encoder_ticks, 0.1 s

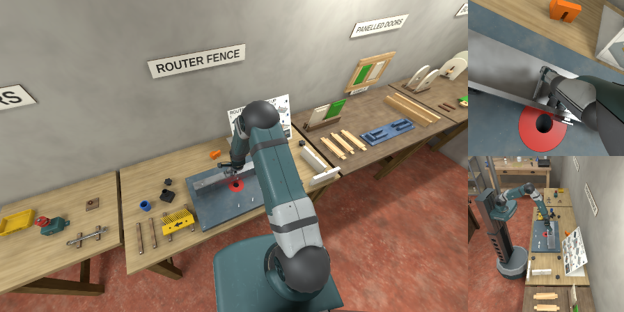R joints -6 57 102 16 15, 510 75 65, -53 10 -84, 83 -11 -54, 0, tips 64 96 79, 24 74 100, 5 76 107. Torso joints 830. Base. Camera 16 160 926, 61 -11 -78, -17 -99 0
1974,2691,3214,2235,2218,0,64,96,79,24,74,100,5,76,107,830,0,0,2048

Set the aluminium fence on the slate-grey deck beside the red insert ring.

1973,2695,3197,2287,2204,0,64,95,79,25,85,110,5,84,111,830,0,0,2048
